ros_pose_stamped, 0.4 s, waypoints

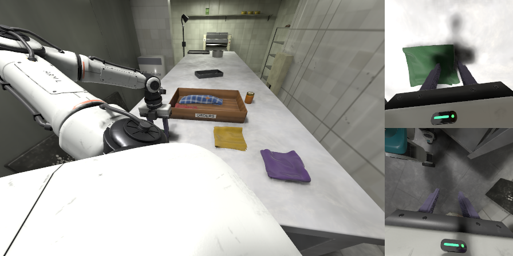R 320 -275 129, 0 0 -100, 100 0 0, 61. L 95 587 23, 0 0 -100, 90 -43 0, 54. Base. Head 72 38. Camera 97 82 444, 24 75 -62, 95 -31 0
right_pose: {position: {x: 0.3201, y: -0.2754, z: 0.1294}, orientation: {x: 0.706, y: 0.709, z: 0.000, w: 0.000}}
right_gripper: {position: 0.0609}
left_pose: {position: {x: 0.0946, y: 0.5872, z: 0.0229}, orientation: {x: -0.845, y: -0.535, z: 0.002, w: 0.000}}
left_gripper: {position: 0.0540}
base: {forward: 0.0000, left: 0.0000, turn_left: 0.000}
head: {pan: 1.257, tilt: 0.663}

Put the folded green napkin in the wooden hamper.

right_pose: {position: {x: 0.3202, y: -0.2753, z: 0.1294}, orientation: {x: 0.706, y: 0.709, z: -0.001, w: 0.001}}
left_pose: {position: {x: 0.0942, y: 0.5872, z: 0.0144}, orientation: {x: -0.845, y: -0.535, z: 0.001, w: 0.001}}
